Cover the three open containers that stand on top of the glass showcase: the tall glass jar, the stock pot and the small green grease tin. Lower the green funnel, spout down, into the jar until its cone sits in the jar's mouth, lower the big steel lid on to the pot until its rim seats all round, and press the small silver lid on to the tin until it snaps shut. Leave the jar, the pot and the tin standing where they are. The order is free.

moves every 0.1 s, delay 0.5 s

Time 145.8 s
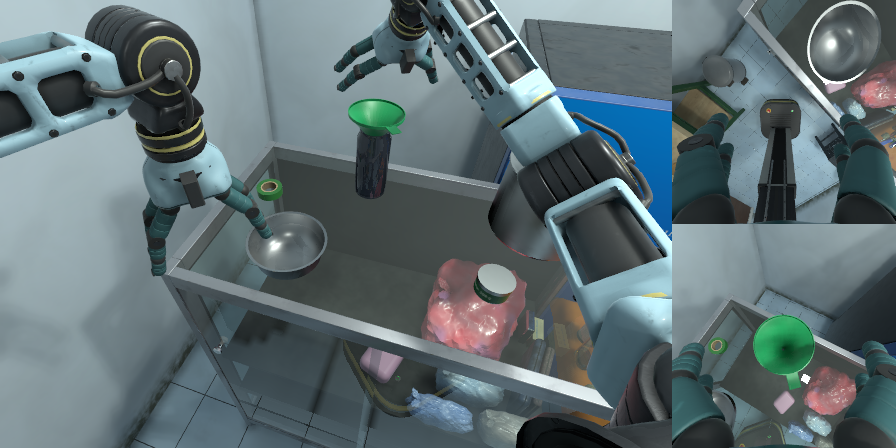C545 R525567410491581558599499516112t519416620i519583620m481584620r481416620e568562324 L462584326500600500590500544112t519566631i519434631m481434631r481566631e417531264

hold
hold
hold
hold
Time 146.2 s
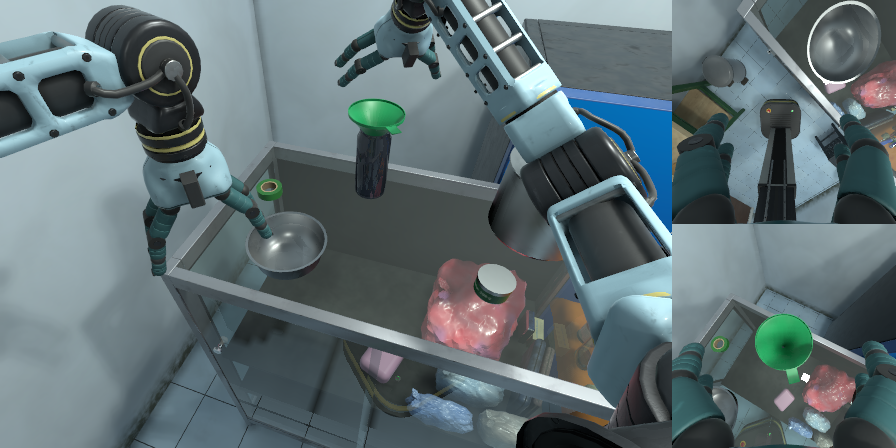C545 R525566410491581558599499516112t519416620i519583620m481584620r481416620e568562324 L462584326500600500590500544112t519566631i519434631m481434631r481566631e416531264

hold
hold
hold
hold
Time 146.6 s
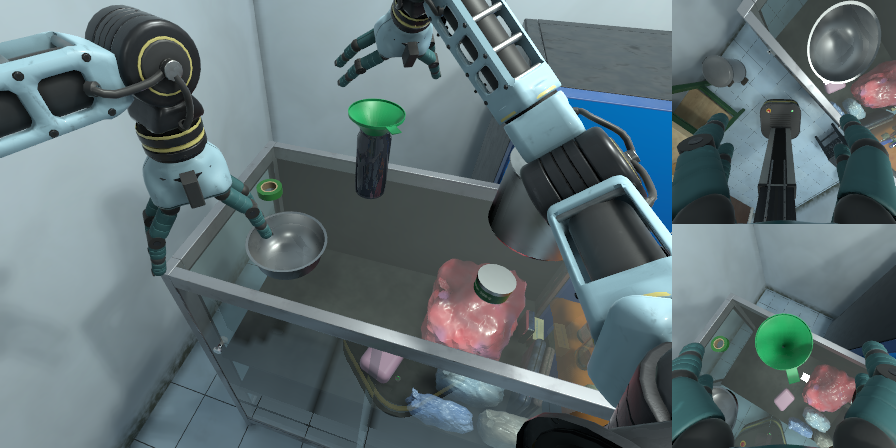C545 R525566410491581558599499516112t519416620i519583620m481584620r481416620e568562324 L462584326500600500590500544112t519566631i519434631m481434631r481566631e416531264

hold
hold
hold
hold
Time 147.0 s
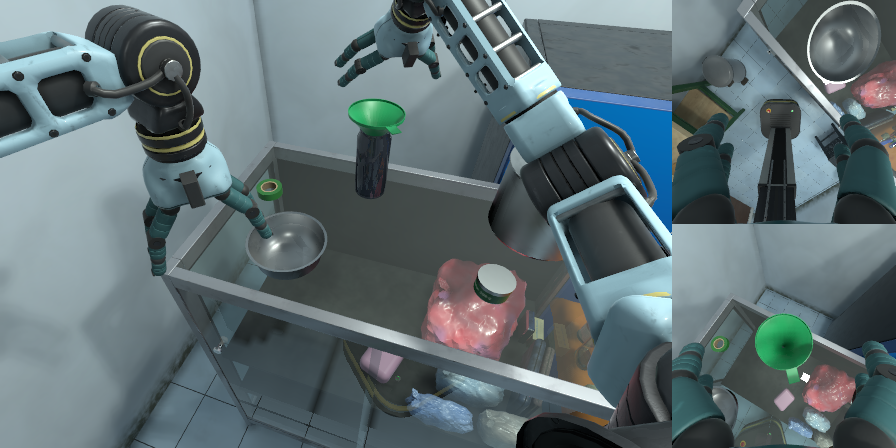C545 R525566410491581558599499516112t519416620i519583620m481584620r481416620e568562324 L462584326500600500590500544112t519566631i519434631m481434631r481566631e416531264

done
